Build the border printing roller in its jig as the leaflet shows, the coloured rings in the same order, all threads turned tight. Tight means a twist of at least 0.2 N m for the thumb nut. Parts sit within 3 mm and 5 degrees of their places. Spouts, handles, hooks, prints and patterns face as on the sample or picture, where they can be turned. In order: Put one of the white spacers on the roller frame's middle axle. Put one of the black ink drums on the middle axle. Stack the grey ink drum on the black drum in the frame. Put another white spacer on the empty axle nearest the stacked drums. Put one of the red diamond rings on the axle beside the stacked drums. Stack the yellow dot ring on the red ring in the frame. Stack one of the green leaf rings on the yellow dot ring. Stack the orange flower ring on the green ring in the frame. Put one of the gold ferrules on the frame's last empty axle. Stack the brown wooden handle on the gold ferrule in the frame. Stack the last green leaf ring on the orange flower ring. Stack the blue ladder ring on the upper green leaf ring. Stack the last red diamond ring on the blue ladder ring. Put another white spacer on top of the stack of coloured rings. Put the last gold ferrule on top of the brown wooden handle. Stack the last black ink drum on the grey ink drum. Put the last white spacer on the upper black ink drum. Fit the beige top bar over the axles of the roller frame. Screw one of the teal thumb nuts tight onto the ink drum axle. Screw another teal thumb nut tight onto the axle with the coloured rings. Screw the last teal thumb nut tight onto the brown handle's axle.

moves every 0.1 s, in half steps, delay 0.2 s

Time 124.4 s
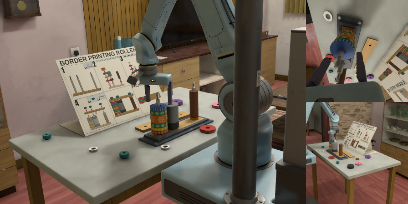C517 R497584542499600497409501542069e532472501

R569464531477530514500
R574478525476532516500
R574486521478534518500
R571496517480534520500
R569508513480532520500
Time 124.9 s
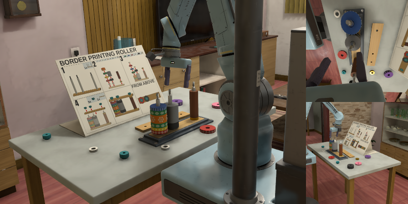C517 R515574550482596479425500566069e545470504

R567518510482532520500
R565526510484532523500
R560536508484532523500
R558544505486532523500
R552548503488532525500
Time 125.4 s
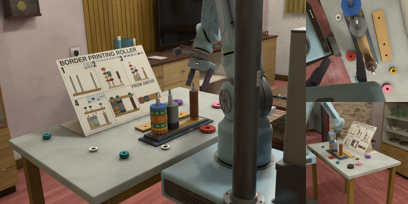C517 R533580553455585473449500586069e553473515

R550550501490532525500
R548558501492532525500
R544562500494532526500e572552571
R540562498494530526500
R532556499496526522500
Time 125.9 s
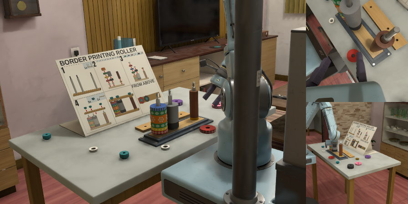C517 R547595553429568484478500598069e568484533

R514544499499518514500
R500532500499512508500
R492518501499506506500
R492508503500504504500
R494502501
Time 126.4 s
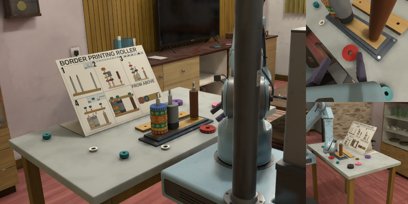C517 R550606553418558495494501600069e580496544

hold
hold
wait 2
R492514499500500500497
R484530498
R480540500
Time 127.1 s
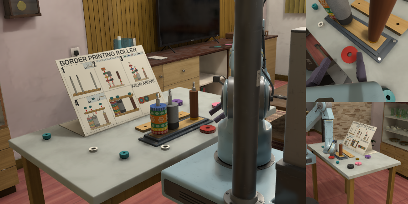C517 R549606554418557496495500600069e580497545

R482542498
R486534499
R492524499
R496512500
hold
